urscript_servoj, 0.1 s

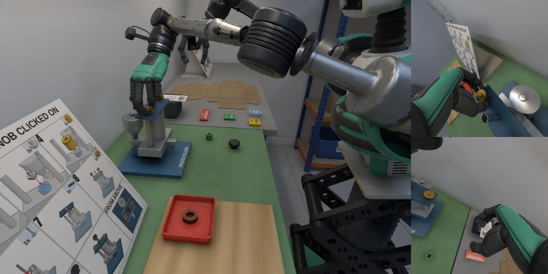R joints 122 45 -84 98 -104 88 -125, 582 -155 270, 1 0 -100, 100 -6 1, 42, tips 15 18 124, 24 76 126, 6 75 125, -10 40 66, -21 39 60. L joints 123 4 -111 49 86 -110 118, 638 120 194, 0 0 -100, -12 -99 0, 26, tips 15 -26 125, 24 -67 126, 6 -67 126, -10 -40 66, -21 -39 60. Torso joints 181. Base. Camera 358 685 422, 19 -87 -46, -98 -22 2
servoj([2.1333, 0.7796, -1.4603, 1.7025, -1.8123, 1.5286, -2.1778]) # right
rq_move(142) # right
set_thumb([0.015, 0.018, 0.124]) # right
set_index([0.024, 0.076, 0.126]) # right
set_middle([0.006, 0.075, 0.125]) # right
set_ring([-0.010, 0.040, 0.066]) # right
set_little([-0.021, 0.039, 0.060]) # right
servoj([2.1547, 0.0701, -1.9315, 0.8495, 1.5083, -1.9255, 2.0534]) # left
rq_move(186) # left
set_thumb([0.015, -0.026, 0.125]) # left
set_index([0.024, -0.067, 0.126]) # left
set_middle([0.006, -0.067, 0.126]) # left
set_ring([-0.010, -0.040, 0.066]) # left
set_little([-0.021, -0.039, 0.060]) # left
set_torso([0.181])
set_base([0.000, 0.000, 0.0000])

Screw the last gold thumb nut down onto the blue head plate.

servoj([2.1206, 0.7783, -1.4569, 1.7022, -1.8197, 1.5266, -2.1776]) # right
servoj([2.2082, 0.2617, -1.9061, 1.1925, 1.4206, -1.7246, 1.8431]) # left
rq_move(237) # left
set_thumb([0.019, -0.062, 0.110]) # left
set_index([0.022, -0.051, 0.120]) # left
set_middle([0.006, -0.051, 0.118]) # left
set_ring([-0.010, -0.040, 0.063]) # left
set_little([-0.020, -0.039, 0.057]) # left
set_torso([0.183])
set_base([0.000, 0.000, -0.0007])
